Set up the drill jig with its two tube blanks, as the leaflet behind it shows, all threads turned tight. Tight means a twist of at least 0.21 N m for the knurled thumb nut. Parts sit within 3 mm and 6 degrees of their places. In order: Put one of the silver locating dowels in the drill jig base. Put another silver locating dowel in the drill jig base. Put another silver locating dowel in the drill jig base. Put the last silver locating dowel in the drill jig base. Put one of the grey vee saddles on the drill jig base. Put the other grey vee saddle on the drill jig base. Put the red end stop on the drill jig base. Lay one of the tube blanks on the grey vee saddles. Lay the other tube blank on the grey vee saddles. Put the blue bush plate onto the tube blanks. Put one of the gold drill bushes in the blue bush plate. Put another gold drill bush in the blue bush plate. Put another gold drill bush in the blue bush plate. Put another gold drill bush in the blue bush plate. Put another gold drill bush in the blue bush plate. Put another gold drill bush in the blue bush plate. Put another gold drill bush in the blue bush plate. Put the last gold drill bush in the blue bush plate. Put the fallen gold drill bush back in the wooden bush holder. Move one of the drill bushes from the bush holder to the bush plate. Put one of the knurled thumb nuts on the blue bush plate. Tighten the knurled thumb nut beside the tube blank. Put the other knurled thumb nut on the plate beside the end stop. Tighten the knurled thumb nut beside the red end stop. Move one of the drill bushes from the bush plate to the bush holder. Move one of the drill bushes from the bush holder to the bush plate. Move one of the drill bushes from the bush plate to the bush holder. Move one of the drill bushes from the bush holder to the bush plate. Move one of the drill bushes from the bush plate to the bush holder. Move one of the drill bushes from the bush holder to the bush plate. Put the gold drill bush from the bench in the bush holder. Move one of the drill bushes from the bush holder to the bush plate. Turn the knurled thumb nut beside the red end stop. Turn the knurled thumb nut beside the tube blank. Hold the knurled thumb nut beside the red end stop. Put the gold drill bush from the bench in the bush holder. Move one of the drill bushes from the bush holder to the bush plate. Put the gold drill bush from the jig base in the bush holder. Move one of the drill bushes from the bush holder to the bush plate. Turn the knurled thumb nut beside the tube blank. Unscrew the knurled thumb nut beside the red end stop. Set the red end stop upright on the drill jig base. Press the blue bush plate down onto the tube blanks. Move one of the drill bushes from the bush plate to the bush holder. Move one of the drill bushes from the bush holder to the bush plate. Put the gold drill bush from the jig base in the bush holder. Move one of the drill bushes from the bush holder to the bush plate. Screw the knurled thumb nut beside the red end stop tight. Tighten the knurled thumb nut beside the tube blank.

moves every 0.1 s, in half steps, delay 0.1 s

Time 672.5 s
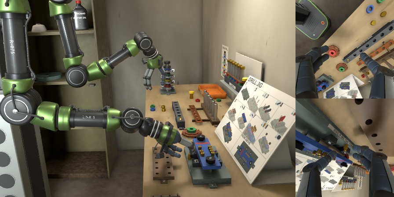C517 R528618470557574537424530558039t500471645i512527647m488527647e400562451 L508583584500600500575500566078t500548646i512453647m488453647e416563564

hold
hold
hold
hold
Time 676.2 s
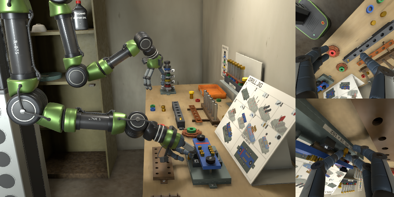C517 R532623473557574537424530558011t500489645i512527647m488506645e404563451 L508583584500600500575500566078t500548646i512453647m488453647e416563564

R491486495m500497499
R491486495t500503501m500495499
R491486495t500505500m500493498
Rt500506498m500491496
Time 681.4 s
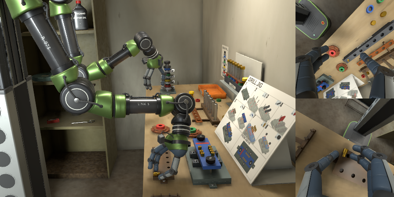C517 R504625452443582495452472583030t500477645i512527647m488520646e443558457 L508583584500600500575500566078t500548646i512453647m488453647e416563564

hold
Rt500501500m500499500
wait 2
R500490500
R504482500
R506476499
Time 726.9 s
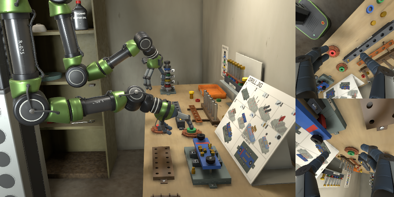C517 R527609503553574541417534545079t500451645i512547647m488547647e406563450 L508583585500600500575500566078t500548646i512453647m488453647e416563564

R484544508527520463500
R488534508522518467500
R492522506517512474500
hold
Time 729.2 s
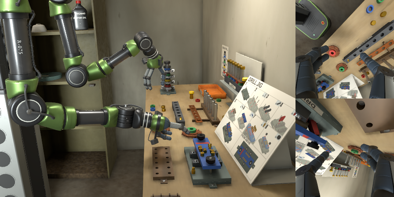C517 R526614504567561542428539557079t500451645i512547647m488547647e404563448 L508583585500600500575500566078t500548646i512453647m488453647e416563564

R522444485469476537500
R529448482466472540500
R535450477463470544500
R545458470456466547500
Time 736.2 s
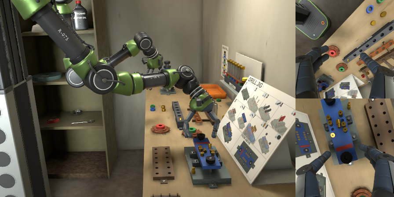C517 R547610489495592460402504521078t500456645i512543646m488560647e457548476 L508583585500600500575500566078t500548646i512453647m488453647e416563564

Rm500508499
Rm500508499
Rm500508498
Rm500508498
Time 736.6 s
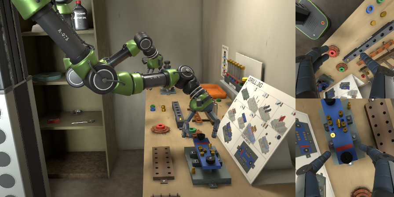C517 R548610489495592460402504521084t500456645i512543646m488570647e457548476 L508584585500600500575500566078t500548646i512453647m488453647e416563564

hold
hold
hold
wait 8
R497510499
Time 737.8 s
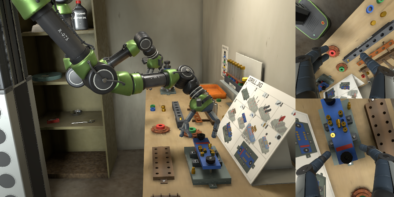C517 R548610489495592460402504521088t500456645i512543646m488578645e457548476 L508584585500600500575500566078t500548646i512453647m488453647e416563564

R497522499
R497530499
R497534499
R499534498
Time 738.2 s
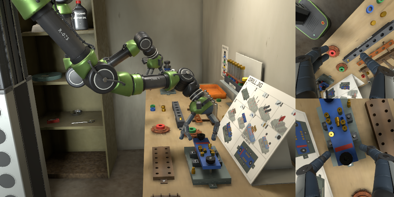C517 R547613489495592460402504521088t500456645i512543646m488578645e457548476 L508584585500600500575500566078t500548646i512453647m488453647e416563564

R499536498
R499536498
R497534499
R497528499
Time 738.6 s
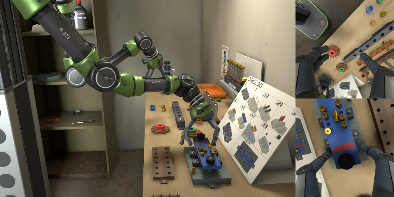C517 R548619489495591460402504521088t500456645i512543646m488578645e458547477 L508584585500600500575500566078t500548646i512453647m488453647e416563564

R497520499
R499512498
hold
hold
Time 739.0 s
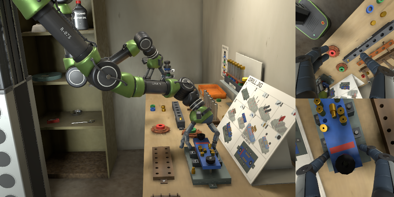C517 R548623489495591460402504521088t500456645i512543646m488578645e460546477 L508584585500600500575500566078t500548646i512453647m488453647e416563564

hold
hold
Rt500517500i500485500
hold
hold
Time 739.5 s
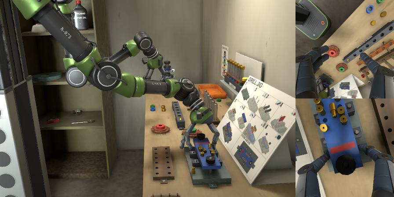C517 R548623489495592460402504521076t500464646i512536647m488578645e460545478 L508584585500600500575500566078t500548646i512453647m488453647e416563564

hold
Rt500508499i500492499
Rt500510499i500488499
Rt500513498i500484498
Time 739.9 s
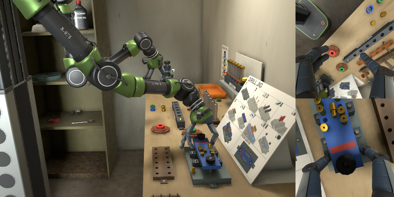C517 R548623489495592460402504521068t500470646i512532647m488578645e460545478 L508584585500600500575500566078t500548646i512453647m488453647e416563564

Rt500515497i500481497
Rt500516496i500479495
Rt500517494i500478494
hold
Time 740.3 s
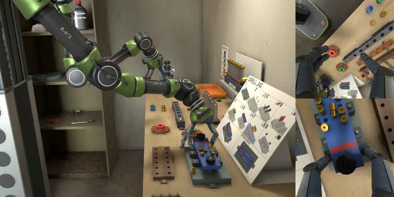C517 R548623489495592460402504521067t500471646i512531648m488578645e460545478 L508584585500600500575500566078t500548646i512453647m488453647e416563564

hold
hold
R495498498502500499500
R496498497506500499500
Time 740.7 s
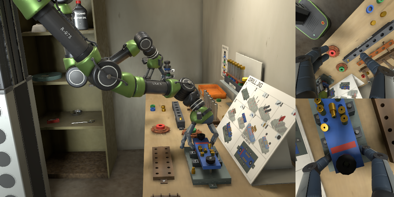C517 R548623489495592460402504521066t500471645i512531648m488578645e460545478 L508584585500600500575500566078t500548646i512453647m488453647e416563564

R496496497513500500500
R496494497518498500500
R496494497522498501500
R496494495524500500500
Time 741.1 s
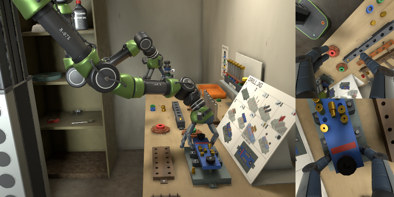C517 R548623489495594466402502521067t500471645i512531648m488578645e459547476 L508584585500600500575500566078t500548646i512453647m488453647e416563564

R496494495526500499500
R496492495529500500500
R496492495530500499500
R497490493533500500500
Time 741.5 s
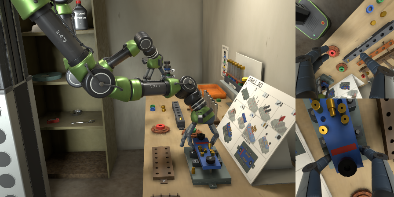C517 R548622489495598479402499521067t500471645i512531648m488578645e455550472 L508584585500600500575500566078t500548646i512453647m488453647e416563564

R497490493533500500500
R496492491533500500500
R496492491533500500500
R498494490533500500500
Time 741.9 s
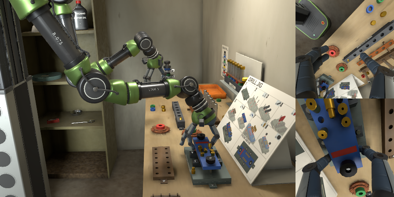C517 R548622488495600496402496520067t500471645i512531648m488578645e452552467 L508584585500600500575500566078t500548646i512453647m488453647e416563564

R498496490530500499500
R498498490529500500500
R497500488527500501500
R495502489527500501500
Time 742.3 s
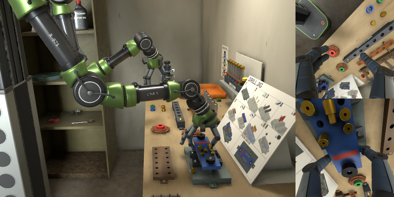C517 R548621487495599512402493519066t500471645i512531648m488578645e450554463 L508583585500600500575500566078t500548646i512453647m488453647e416563564

R498502490527500501500
R496504491524500500500
R497504493520500500500
R496504495515500499500
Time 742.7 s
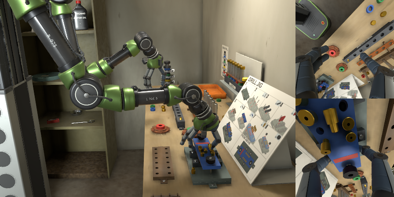C517 R548622486495597524402490518067t500471645i512531648m488578645e449555460 L508584584500600500575500566078t500548646i512453647m488453647e416563564

R496506497
hold
hold
hold
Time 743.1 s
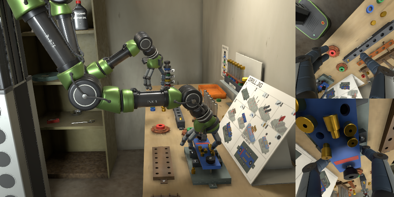C517 R548623486495595530402490518066t500471645i512531648m488578645e448555458 L508583584500600500575500566078t500548646i512453647m488453647e416563564

Rt500502500i500495498
Rt500503501i500492497
Rt500504501i500488496
Ri500490497
Rt500502499i500497500
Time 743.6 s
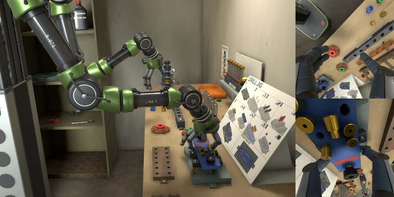C517 R548623486496595530402490518068t500470646i512531647m488578645e448555458 L508583584500600500575500566078t500548646i512453647m488453647e416563564

Rt500500499i500502501
Rt500499499i500504501
hold
R496500502m500498500
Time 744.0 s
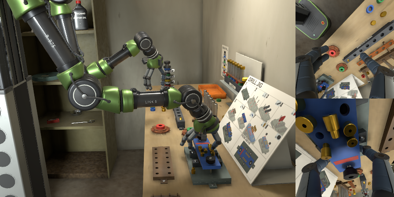C517 R548623486496595530402490518070t500469646i512533647m488578645e448555458 L508584585500600500575500566078t500548646i512453647m488453647e416563564

R497500504t500499500m500496500
R498500505m500495500
R497498508m500495500
R497496508m500494500
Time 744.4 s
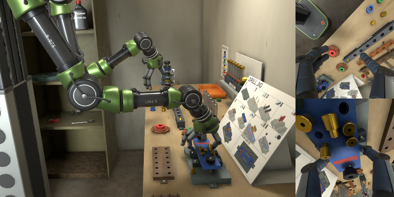C517 R548623486496595530402490518069t500468645i512535647m488574645e448555459 L508583584500600500575500566078t500548646i512453647m488453647e416563564

R498492505m500494500
R497486504m500494500
R498478501m500494501
R498470501m500494501
